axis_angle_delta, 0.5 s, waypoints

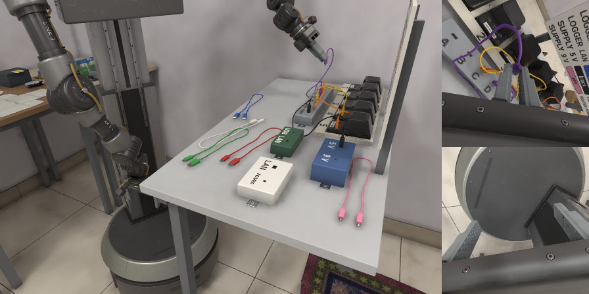R 130 -71 506, -20 6 -98, -76 -64 11, 110. L 298 658 978, 61 41 -68, 79 -36 49, 11. Base. Camera 1084 -253 1239, -76 43 -48, 51 86 -4

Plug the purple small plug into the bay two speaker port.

right position: 0.0 0.0 0.0
left position: 2.2 5.9 -4.3; rotation: 0.63 0.32 -0.70 32.9; gripper: 0.0
base: 0.0 0.0 0.0
